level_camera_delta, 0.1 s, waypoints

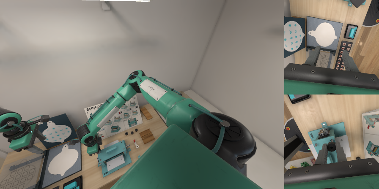R -275 682 246, 1 100 0, -34 0 94, 22. L -494 511 207, 0 100 0, 43 0 -90, 59. Base. Camera 843, 0 66 75, 100 0 0

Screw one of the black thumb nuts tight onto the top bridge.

R499508501500501500478 L500500500500499499500 B500499500
